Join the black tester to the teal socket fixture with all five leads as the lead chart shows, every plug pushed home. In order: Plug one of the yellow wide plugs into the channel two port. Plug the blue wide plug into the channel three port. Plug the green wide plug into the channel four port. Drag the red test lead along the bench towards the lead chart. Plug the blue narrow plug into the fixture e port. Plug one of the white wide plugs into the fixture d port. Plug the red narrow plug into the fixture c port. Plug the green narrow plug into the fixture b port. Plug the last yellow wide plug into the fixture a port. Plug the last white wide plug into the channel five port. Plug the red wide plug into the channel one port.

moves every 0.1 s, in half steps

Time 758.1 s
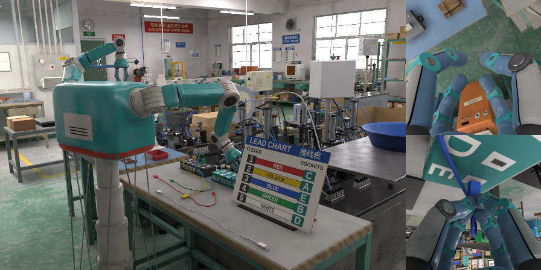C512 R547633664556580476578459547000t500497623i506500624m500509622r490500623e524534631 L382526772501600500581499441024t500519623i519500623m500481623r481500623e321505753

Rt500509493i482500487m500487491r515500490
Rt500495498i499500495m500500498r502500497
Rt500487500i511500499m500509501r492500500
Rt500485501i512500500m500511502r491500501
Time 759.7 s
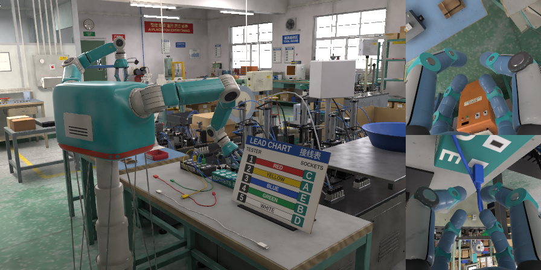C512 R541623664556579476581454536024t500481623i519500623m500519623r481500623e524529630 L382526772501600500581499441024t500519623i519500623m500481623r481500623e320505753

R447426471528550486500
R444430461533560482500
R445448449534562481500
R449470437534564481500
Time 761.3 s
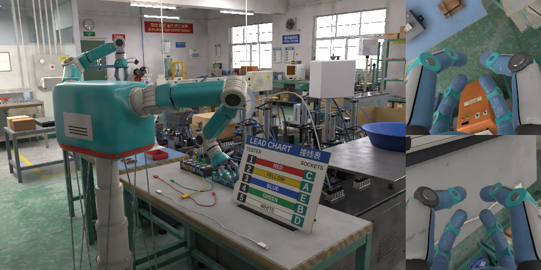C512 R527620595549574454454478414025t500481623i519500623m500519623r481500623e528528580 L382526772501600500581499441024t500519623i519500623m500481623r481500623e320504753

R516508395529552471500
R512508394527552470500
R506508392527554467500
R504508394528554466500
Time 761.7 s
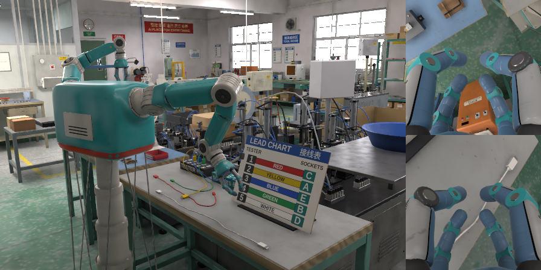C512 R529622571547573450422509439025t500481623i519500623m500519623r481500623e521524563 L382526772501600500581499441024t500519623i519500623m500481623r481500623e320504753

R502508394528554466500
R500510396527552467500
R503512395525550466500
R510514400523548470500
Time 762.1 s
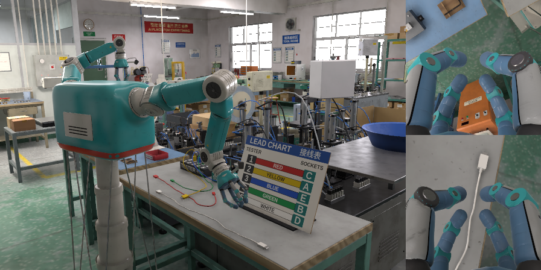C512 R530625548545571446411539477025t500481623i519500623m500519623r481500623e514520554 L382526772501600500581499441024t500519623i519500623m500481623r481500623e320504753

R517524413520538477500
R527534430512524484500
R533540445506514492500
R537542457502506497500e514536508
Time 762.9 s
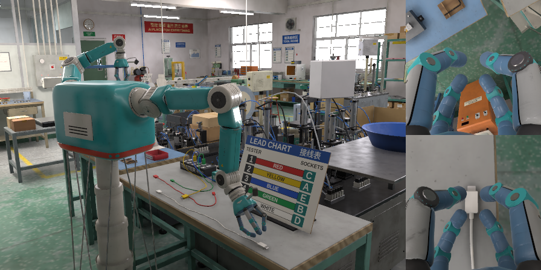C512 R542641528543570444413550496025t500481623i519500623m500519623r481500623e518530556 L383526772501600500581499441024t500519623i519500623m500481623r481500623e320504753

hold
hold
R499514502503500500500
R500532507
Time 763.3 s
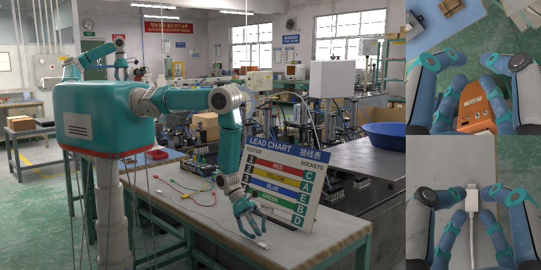C512 R542643529543571445413550496025t500481623i519500623m500519623r481500623e518532557 L382526772501600500581499441024t500519623i519500623m500481623r481500623e320504753

R500534507
R499526504
R499518502
R498514499
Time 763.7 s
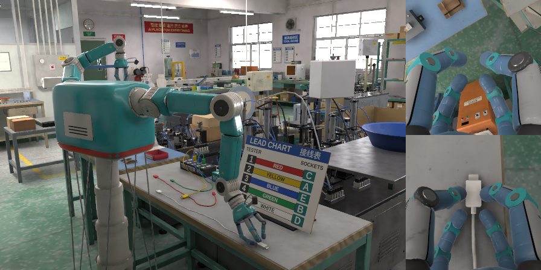C512 R542649529543571444413550496025t500481623i519500623m500519623r481500623e520538559 L382526772501600500581499441024t500519623i519500623m500481623r481500623e320504753

R500512500
R500508500
R500508500
Rm500503502
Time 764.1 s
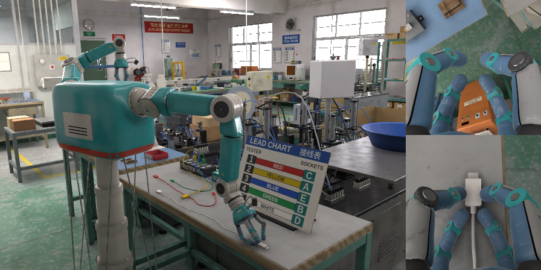C512 R542650529544571444414550496021t500481623i519500623m500515621r484500622e520539560 L382526772501600500581499441024t500519623i519500623m500481623r481500623e320504753

Rm500505502r496500502
Rm500506503r495500503
Rt500505500i495500500m500501503r500500503
R500508500t500506500i494500500m500499502r501500502
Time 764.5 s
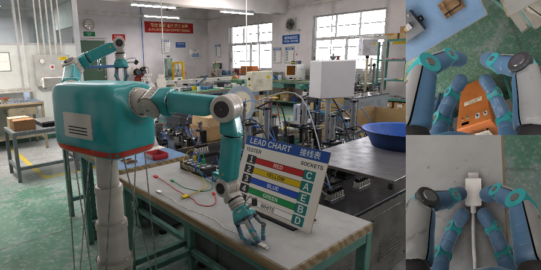C512 R542650529544571444414550496018t500483624i517500624m500514622r485500622e520539560 L382526772501600500581499441024t500519623i519500623m500481623r481500623e320504753

Rm500498501r503500501
R501510498t500506500i494500500m500497501r503500501
R501510498t500506499i494500499m500503501r498500501
R498510499t500506499i494500499
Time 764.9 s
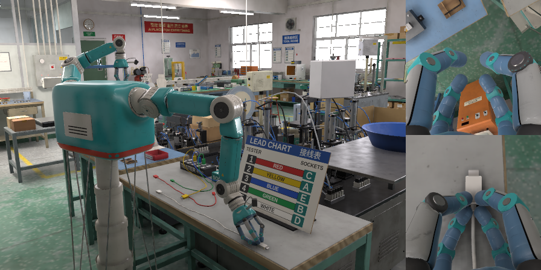C512 R542650530544571444414550496007t500490623i511500624m500511622r489500622e520540560 L382526772501600500581499441024t500519623i519500623m500481623r481500623e320504753

R500512497t500506500i494500499
Ri499500499
R498512499502500501500t500506497i489500495m500495498r506500498
Rt500507495i488500494m500493498r508500497
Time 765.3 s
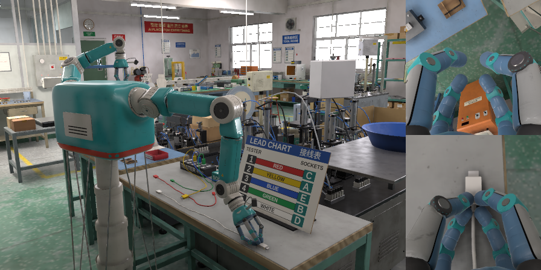C512 R542650529544570444414551496006t500491624i511500624m500511621r489500622e520541560 L382526772501600500581499441024t500519623i519500623m500481623r481500623e320504753

hold
hold
R500504500
R500498500
R498492499
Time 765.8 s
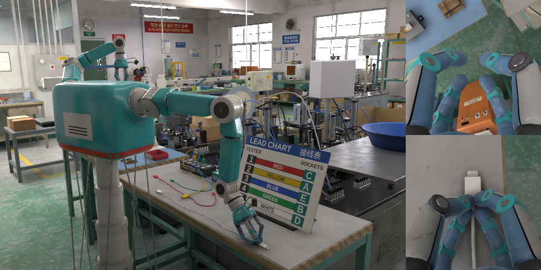C512 R542650529544570444414551496002t500494622i509500624m500510622r490500622e520540560 L382526772501600500581499441024t500519623i519500623m500481623r481500623e320504753

R500486500
R501476498i490500495m500494497r508500496
R500468497t500505498i489500494m500493496r509500496
R498464499t500506497i488500493m500491495r510500495
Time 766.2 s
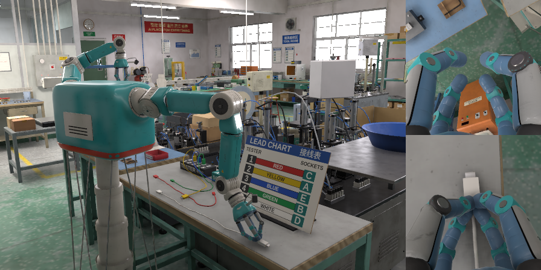C512 R542646529543571445414550496001t500495622i507500623m500509622r490500622e519535558 L382526772501600500581499441024t500519623i519500623m500481623r481500623e320504753

R500464500i487500492m500490494r511500494
R500476500t500507496i486500492m500489494r512500493
Rt500508495i485500491m500488493r514500492
Rt500509495i484500490m500487492r515500491
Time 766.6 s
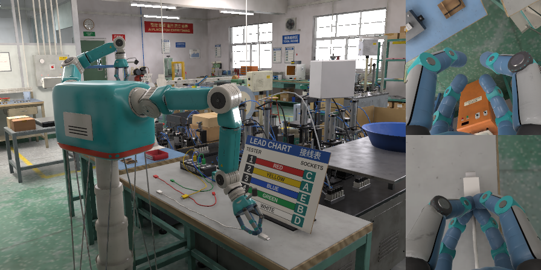C512 R542641529543571445414550496000t500496621i507500623m500509622r490500622e518531556 L382526772501600500581499441024t500519623i519500623m500481623r481500623e320504753

Rt500509494i482500489m500485491r516500490
R496494502499498502500t500510494i481500488m500484490r517500490
R478470526489482514500t500511493i480500486m500483489r518500488
R460446550479466524500i479500485m500482488r519500487
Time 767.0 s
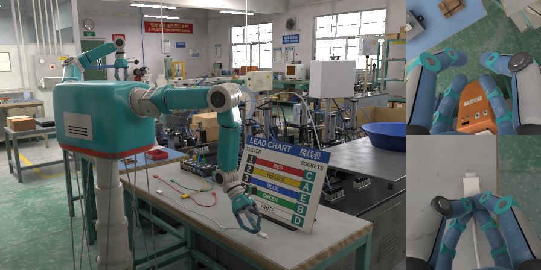C512 R540639532543571445412546490000t500496621i507500623m500509622r491500622e517528555 L383526772501600500581499441024t500519623i519500623m500481623r481500623e320504753

R453438563476460529500t500512492i478500484m500481487r521500486
R454440568475458531500i477500483m500480486
R459446572475458531500t500513491i476500482m500479485r523500484
R464452575475458531500t500514490i475500481m500478484
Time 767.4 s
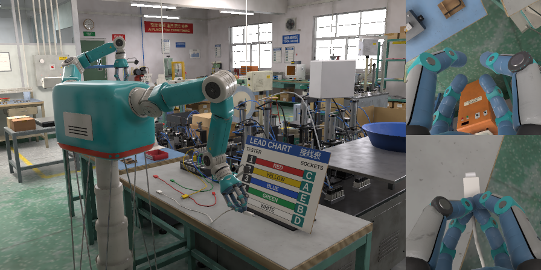C512 R531626547544571445413520455000t500497621i507500623m500509622r491500622e514519553 L382526772501600500581499441024t500519623i519500623m500481623r481500623e320504753

R471456583475458531500i474500480m500477483r525500482
R479460592476460529500t500515489i473500479m500476482r526500481
R490464597476462529500i472500478m500475481r526500480
R499464602477462528500t500516488i471500476m500474480r527500479
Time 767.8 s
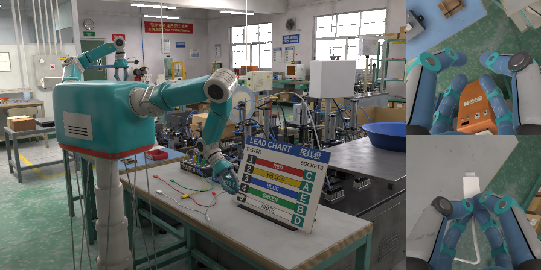C512 R526617567545571446430491430000t500498620i507500623m500509622r491500622e516520556 L382526772501600500581499441024t500519623i519500623m500481623r481500623e320504753

R504466602477462528500t500514490i473500479m500476482r525500482
R504470602478464526500e536522562
R495474604478464526500e540522574
R482478604477462528500e540524584
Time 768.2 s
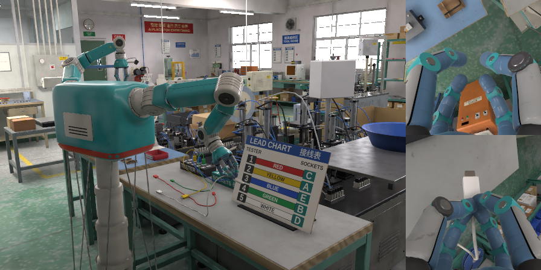C512 R527611590545572447457466417000t500498620i507500623m500509622r491500622e523525568 L382526772501600500581499441024t500519623i519500623m500481623r481500623e320505753

R466484597476460529500e535528593
R454490593474458528500
R444492585474458528500
R441492576476460529500r525500481e511518613
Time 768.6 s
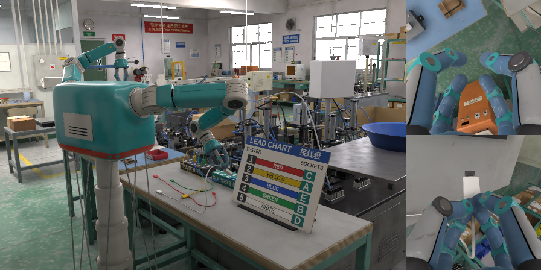C512 R517609611546571447494444418000t500498620i507500623m500509622r491500622e530531590 L382526772501600500581499441024t500519623i519500623m500481623r481500623e320505753

R446492569476460529500e503492617
R457494565476458529500e492476614
R479494564476458529500e485472594
R506494569474458528500e485478566
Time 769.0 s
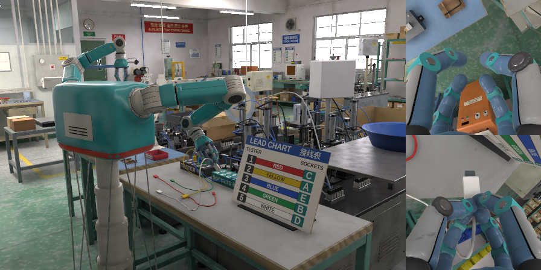C512 R509608626547572449532432434000t500498620i507500623m500509622r491500622e529528614 L382526772501600500581499441024t500519623i519500623m500481623r481500623e320505753

R530496574473458530500e488486546
R544498578475458531500e491490533
R551500583476458529500
R552504581474458528500t500515488i471500476m500474480r527500479
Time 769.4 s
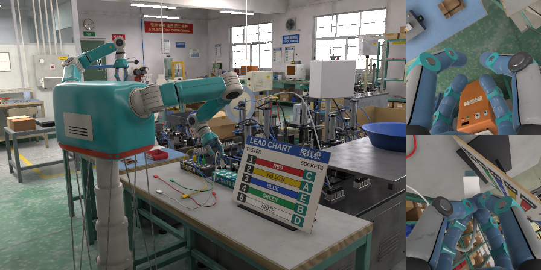C512 R518608643547572449564432463000t500498620i507500623m500509622r491500622e526525624 L382526772501600500581499441024t500519623i519500623m500481623r481500623e320505753

R551512583474458528500t500514490i473500479m500476482r525500482
R549522581477458528500t500516487i470500474m500473478r528500477
R548530573482466521500t500518485i467500471m500470475r531500474
R548536566486476515500t500521482i465500466m500468470r533500469
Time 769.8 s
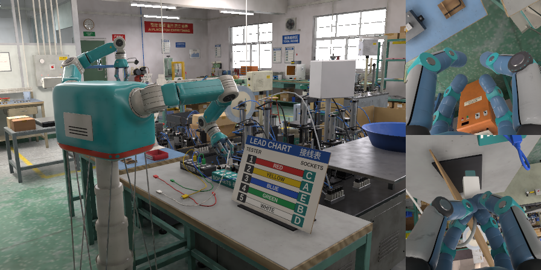C512 R529613661547572449582443496000t500498620i507500623m500509622r491500622e523530634 L382526772501600500581499441024t500519623i519500623m500481623r481500623e320505753

R547542555492486507500t500520483r533500470
R544544545498494503500m500468471
R536544532
R525538523
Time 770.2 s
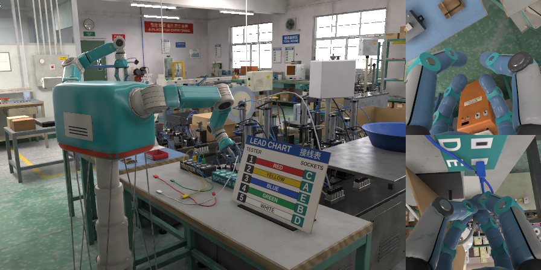C512 R539623672547572449585447503000t500499620i506500622m500508621r492500622e518540642 L382526772501600500581499441024t500519623i519500623m500481623r481500623e320505753

R512522511
R503506502
hold
hold
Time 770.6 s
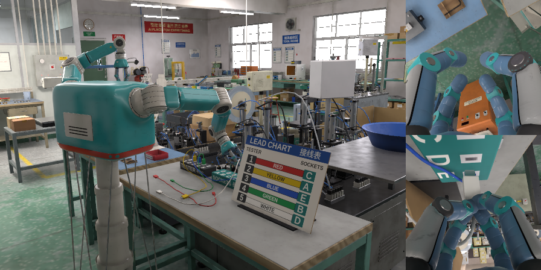C512 R541627673547572450585447503000t500499620i506500622m500508621r492500622e517543643 L382526772501600500581499441024t500519623i519500623m500481623r481500623e320505753

hold
hold
hold
R500502497503486500500
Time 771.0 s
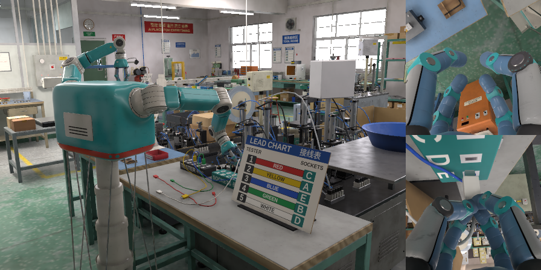C512 R541627674548573451585447504000t500499620i506500622m500508621r492500622e517543643 L382526772501600500581499441024t500519623i519500623m500481623r481500623e320505753

R498508496506474499500
R495510496506474499500
R497508498504480501500
R498506499502488501500
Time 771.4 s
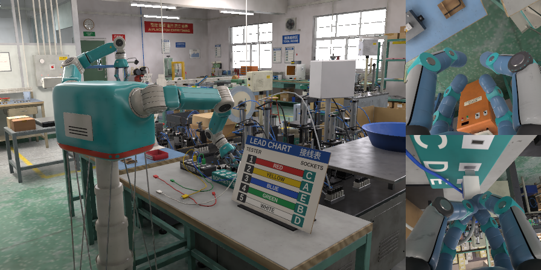C512 R540629673555574462583447517000t500499620i506500622m500508621r492500622e519541640 L382526772501600500581499441024t500519623i519500623m500481623r481500623e320505753

R501504498
R500504497
R498504499
hold
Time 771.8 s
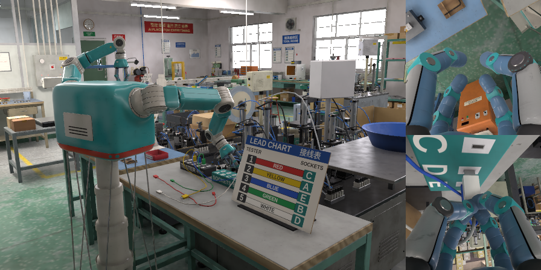C512 R541630673556574463583447517000t500499620i506500622m500508621r492500622e519542640 L382526772501600500581499441024t500519623i519500623m500481623r481500623e320505753

hold
hold
R498504499501496498500
R497508498500494497500
R497512498498496499500
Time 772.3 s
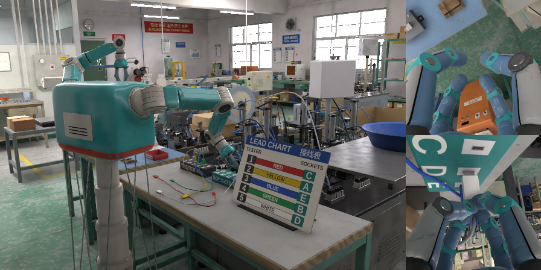C512 R541631673558573464581445519000t500499620i506500622m500508621r492500622e519542640 L382526772501600500581499441024t500519623i519500623m500481623r481500623e320505753

R497516498
R500518497
R499520494
R499518494
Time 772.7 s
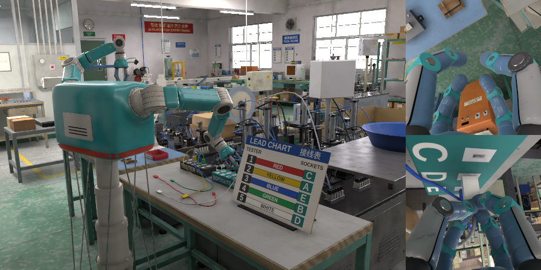C512 R541632674559573464581445520000t500499619i506500622m500508621r492500622e518543641 L382526772501600500581499441024t500519623i519500623m500481623r481500623e320505753

Ri466500467
R499512494
R499508494
R501502496
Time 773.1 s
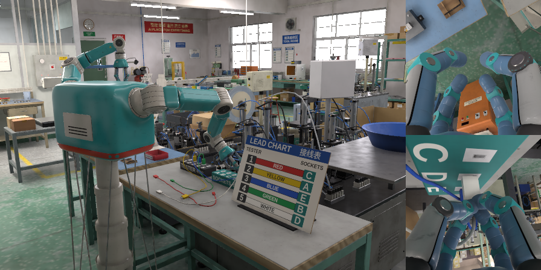C512 R540632674559573464581445520000t500499619i506500622m500508621r492500622e518543641 L382526772501600500581499441024t500519623i519500623m500481623r481500623e320505753

R500496497
R500494497
R500494497500500500500t500518486i468500471m500470475r530500474
Rt500513491i473500479m500476482r524500482
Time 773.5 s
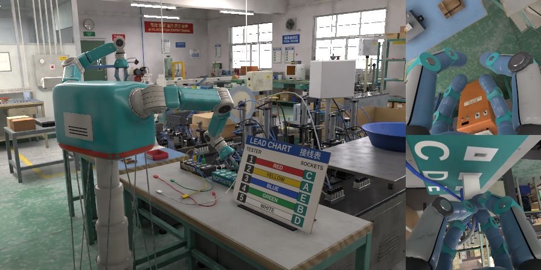C512 R540632673558573464581446520000t500499620i506500622m500508621r492500621e519543641 L382526772501600500581499441024t500519623i519500623m500481623r481500623e320505753

hold
Rt500508495i480500487m500483489r517500489
hold
Rt500503497i487500491m500489493r511500493
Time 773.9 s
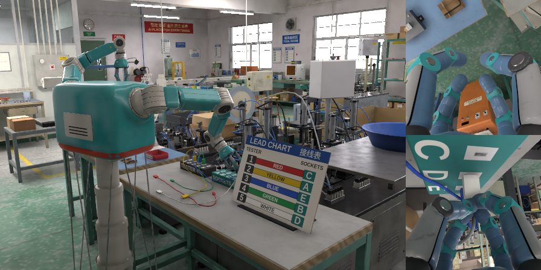C512 R540632673558573464581446520000t500498620i507500623m500508622r492500622e519543641 L382526772501600500581499441024t500519623i519500623m500481623r481500623e320505753

Rt500492501i501500497m500501499r499500499
Rt500484502i511500500m500509501r491500501
Rt500485503i511500501m500511502r489500502
Rt500488503i509500501m500511502r489500502
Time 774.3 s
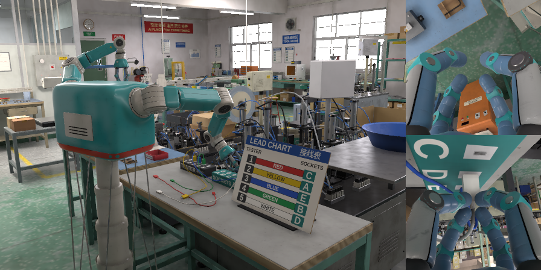C512 R540632673558573464581445520015t500485622i514500622m500514622r486500622e519543641 L382526772501600500581499441024t500519623i519500623m500481623r481500623e320505753

Rt500496501m500506501r494500501
Rm500502500r498500500
hold
Rr501500500
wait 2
R498494499
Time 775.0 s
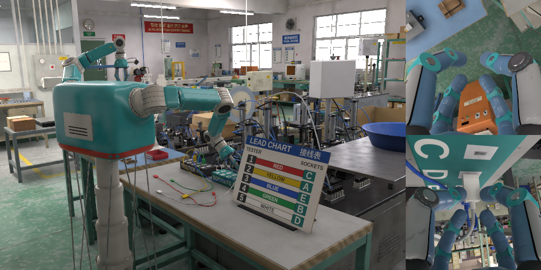C512 R540632673558573464581446520025t500481623i519500623m500519623r481500623e519543641 L382526772501600500581499441024t500519623i519500623m500481623r481500623e320505753

R492478501
R484460505504502501500
R474444498522506507500
R464434485544510515500
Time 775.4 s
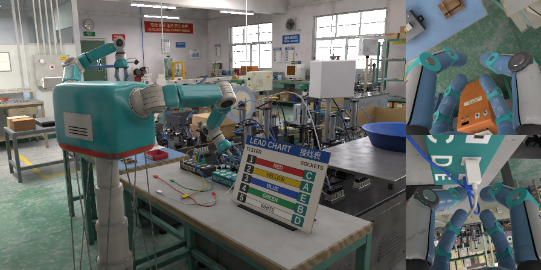C512 R536623674554579471584447511025t500481623i519500623m500519623r481500623e521536637 L382526773501600500581499441024t500519623i519500623m500481623r481500623e320505753

R459432475557512520500
R460436470564514525500
R462450467566518529500
R466468465565518533500e513476358
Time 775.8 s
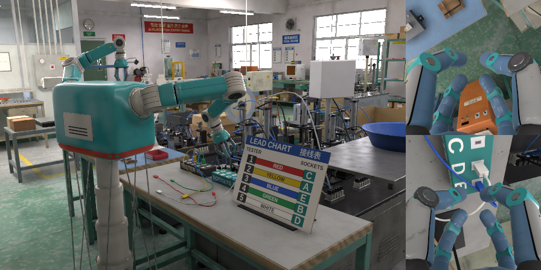C512 R527612668535593508592467479025t500481623i519500623m500519623r481500623e529524610 L382526772501600500581499441024t500519623i519500623m500481623r481500623e320505753

R477496461560518540500e501492361
R483520455555518543500e491508371
R482540444554518548500e482516377
R475546439551516548500
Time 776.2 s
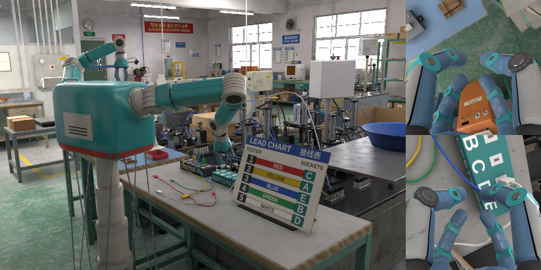C512 R521617659508589545591512460025t500481623i519500623m500519623r481500623e528525581 L382526772501600500581499441024t500519623i519500623m500481623r481500623e320505753

R475538447538510536500
R479528462523506522500
R480524470517506518500
R481524471518506516500
